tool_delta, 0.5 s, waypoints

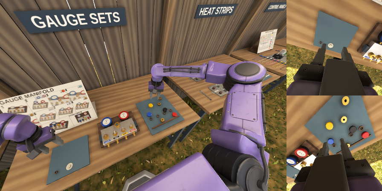R 80 495 465, -1 100 0, 100 1 -3, 39. L -430 501 144, 0 100 0, 82 0 57, 50. Base. Camera 644, 0 72 70, 100 0 0

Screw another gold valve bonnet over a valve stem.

R545555586499500473500 L500500500 B500500500
